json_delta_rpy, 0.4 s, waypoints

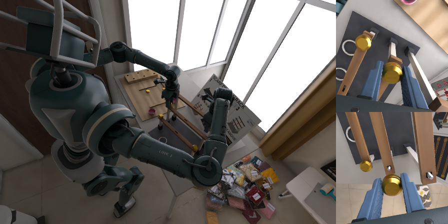R 424 -405 244, 0 0 -100, 100 -8 0, 28. L 444 -135 193, 0 0 -100, 99 17 0, 28. Base. Camera -88 -546 869, 53 41 -74, 68 -73 8

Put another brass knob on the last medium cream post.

{"right": {"position": {"x": -1.3, "y": -0.4, "z": -8.1}, "grip": 0.01}, "left": {"position": {"x": 0.3, "y": 0.1, "z": -1.9}, "rotation": {"roll": 0.0, "pitch": -0.1, "yaw": 0.0}, "grip": 0.00}, "base": {"forward": 0.2, "left": 0.1, "turn_left": 0.0}}
